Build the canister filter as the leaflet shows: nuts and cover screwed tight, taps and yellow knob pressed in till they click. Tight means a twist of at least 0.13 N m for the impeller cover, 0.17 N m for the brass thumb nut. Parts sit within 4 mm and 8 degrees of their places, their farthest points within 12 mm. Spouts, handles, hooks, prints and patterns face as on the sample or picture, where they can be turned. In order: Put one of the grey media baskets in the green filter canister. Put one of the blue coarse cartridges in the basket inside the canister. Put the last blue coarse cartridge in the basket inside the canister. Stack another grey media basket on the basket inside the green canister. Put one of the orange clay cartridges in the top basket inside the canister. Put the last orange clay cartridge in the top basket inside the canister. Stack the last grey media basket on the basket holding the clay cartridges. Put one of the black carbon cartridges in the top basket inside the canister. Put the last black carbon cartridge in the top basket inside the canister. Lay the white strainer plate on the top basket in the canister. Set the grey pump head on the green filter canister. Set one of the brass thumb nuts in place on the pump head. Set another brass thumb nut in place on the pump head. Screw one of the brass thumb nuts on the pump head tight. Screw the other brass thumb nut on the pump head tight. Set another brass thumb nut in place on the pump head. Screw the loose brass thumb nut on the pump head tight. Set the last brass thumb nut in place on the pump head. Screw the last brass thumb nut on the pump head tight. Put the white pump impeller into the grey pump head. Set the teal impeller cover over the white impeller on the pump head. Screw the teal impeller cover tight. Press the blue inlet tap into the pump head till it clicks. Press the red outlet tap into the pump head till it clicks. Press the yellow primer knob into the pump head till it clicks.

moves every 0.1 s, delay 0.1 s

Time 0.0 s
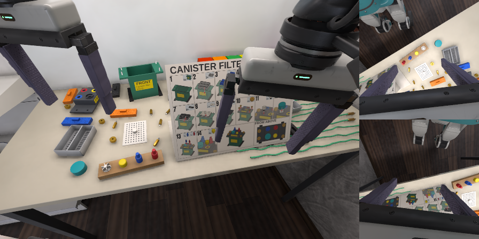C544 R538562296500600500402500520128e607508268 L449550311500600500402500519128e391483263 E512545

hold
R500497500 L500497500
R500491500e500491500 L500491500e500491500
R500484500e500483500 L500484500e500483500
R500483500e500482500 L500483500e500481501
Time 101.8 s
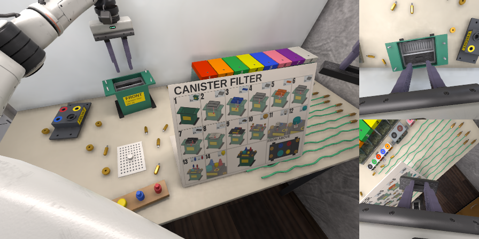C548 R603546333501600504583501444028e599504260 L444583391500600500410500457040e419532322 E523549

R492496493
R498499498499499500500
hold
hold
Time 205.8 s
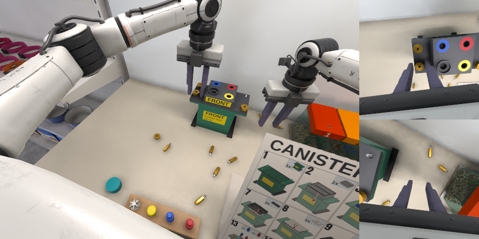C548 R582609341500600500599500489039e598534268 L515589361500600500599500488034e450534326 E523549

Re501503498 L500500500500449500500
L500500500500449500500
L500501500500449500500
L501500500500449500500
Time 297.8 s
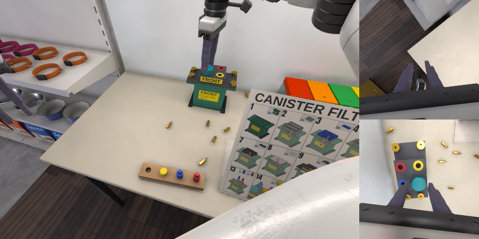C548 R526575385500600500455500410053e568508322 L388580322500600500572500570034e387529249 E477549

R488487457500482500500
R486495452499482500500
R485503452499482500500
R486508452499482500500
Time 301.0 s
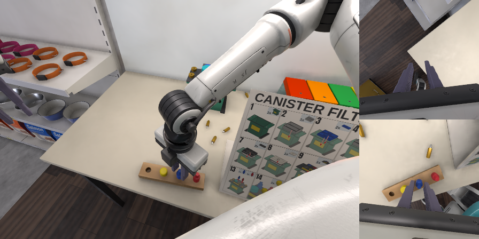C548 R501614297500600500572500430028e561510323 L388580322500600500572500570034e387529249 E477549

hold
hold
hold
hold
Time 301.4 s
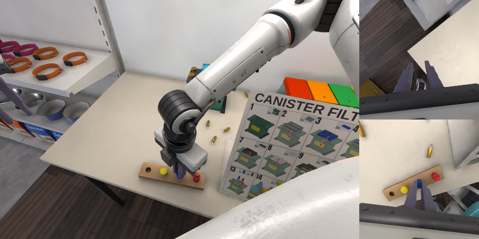C548 R501614297500600500572500430011e561510323 L388580322500600500572500570034e387529249 E477549

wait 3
R500492500e503494498
R501484501e508488496
R502480503500501500500e511488495
R505479508500502500500e516490495
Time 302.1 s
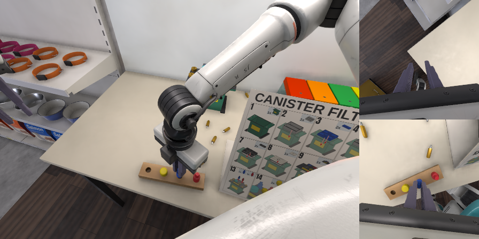C548 R501609297500600500572500430011e563506322 L388579322500600500572500570034e387529249 E477549

R512476521500504500500e529491493
R519475533500506500500
R523476538500507500500
R524477541500507499500
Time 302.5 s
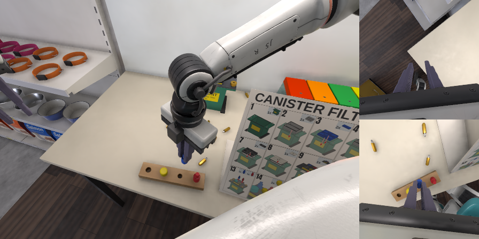C548 R507599308499600500566500425011e579503318 L388579322500600500572500570034e387529249 E477549

R525477542500506499500
R525478542500507499500
R525478542501507499500
R524478542501507499500
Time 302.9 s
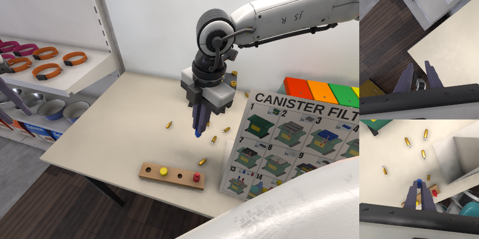C548 R519588329500600499557500418011e592505314 L388579322500600500572500570034e387529249 E477549

R524478542501507500500e512498492
R525478542501507500500
R525478542501507499500
R524477542500507499500
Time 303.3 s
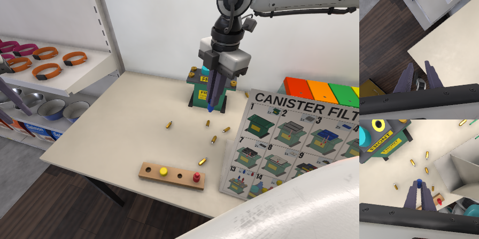C548 R529579345499600500549500413011e596505311 L388579322500600500572500570034e387529249 E477549

R524477541501507499500
R524477541501507499500
R522477540501506500500
R520478537501506500500
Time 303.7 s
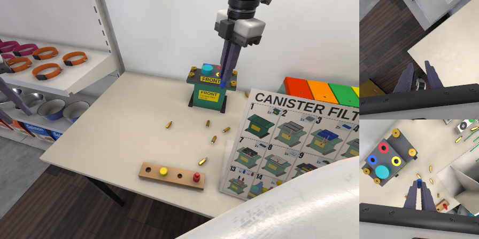C548 R539568363500600499540500408011e593504312 L388579322500600500572500570034e387529249 E477549

R515483527501505499500
R510490516501503499500
R505495508
R502499502
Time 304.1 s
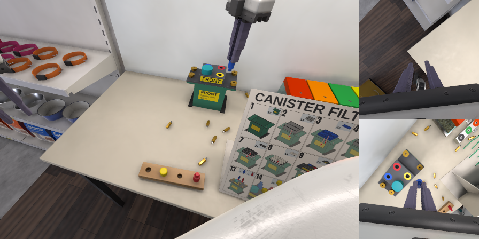C548 R545562374500600500534500406011e590503314 L388579322500600500572500570034e387529249 E477549

hold
R500500500
B500500501
B503500511
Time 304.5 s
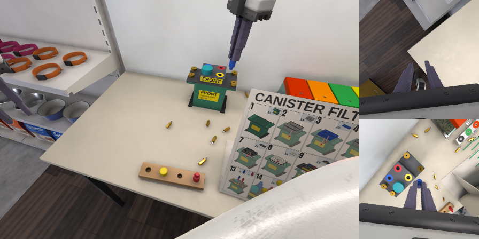C548 R546562374500600500534500406011e590503314 L388579322500600500572500570034e387529249 E477549

B509500528
R498500501 L498501500 B513500541
R497501501 L497502500 B513501542
B510501532
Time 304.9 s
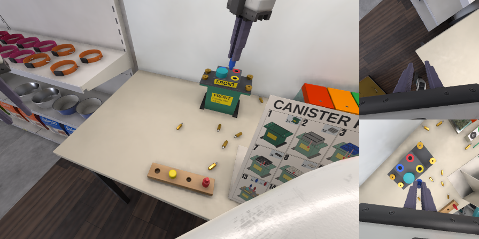C548 R545562374500600500534500406011e590503313 L388580322500600500571500570034e387529248 E477549

B504500515
L503499500
R503500500
hold
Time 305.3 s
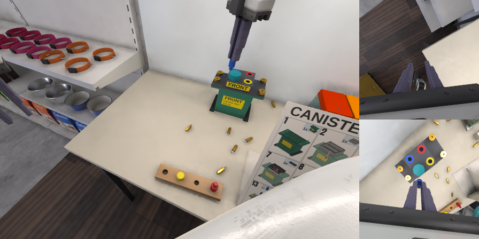C548 R546562374500600500534500406011e590503314 L388579322500600500572500570034e386529249 E477549

hold
L499500500
hold
hold
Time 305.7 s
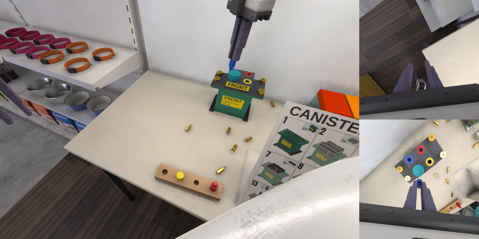C548 R546562374500600500534500406011e590503314 L388579322500600500572500570034e387529249 E477549

hold
R500500508501500501500
R503500517502500502500
R511502524
R519505528500500499500
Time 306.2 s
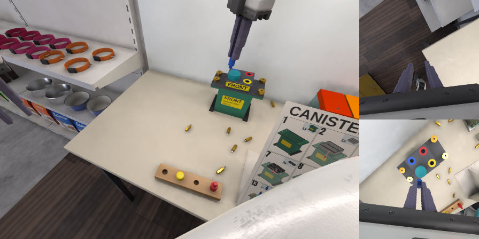C548 R547562379498600502534502406011e587504315 L388579322500600500572500570034e387529249 E477549

R522511527499500498500
R520515523499500498500
R513515515
R506512508
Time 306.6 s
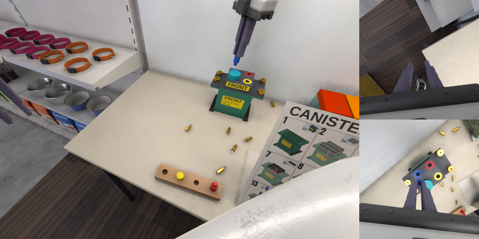C548 R555567390500600499534500406011e581509320 L388579322500600500572500570034e387529249 E477549

R502506503
hold
hold
R500506500
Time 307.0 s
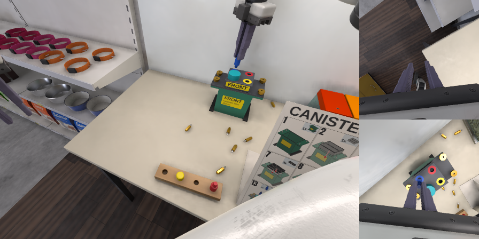C548 R556569391500600500534500406011e580510320 L388579322500600500572500570034e387529249 E477549

R501512499
R501513499499500500500
R500511500
R499511500
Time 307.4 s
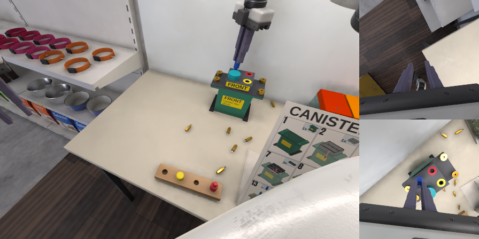C548 R556574391500600499534499406011e581512320 L388579322500600500572500570034e387529249 E477549

R500512500
R501513500
R500516500
R500521501
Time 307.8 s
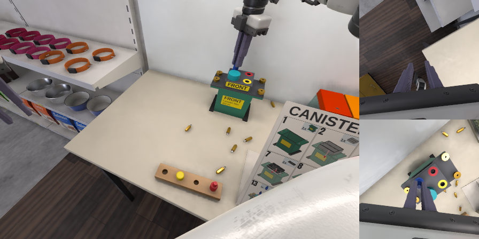C548 R556577391500600501534501406011e583513321 L388579322500600500572500570034e387529249 E477549

R500525501
R500525500
hold
hold
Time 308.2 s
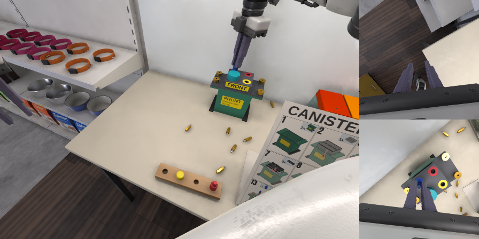C548 R556577392500600501534501406012e583513322 L388579322500600501572500570034e387530250 E477549

R500525501
hold
hold
R500517501
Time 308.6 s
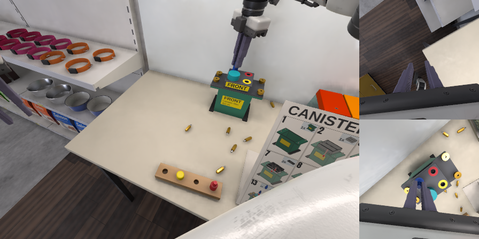C548 R556577392500600501534501406012e582513322 L388579322500600500572500570034e387530250 E477549

R500510501
R500503501
R500499500
R500497500
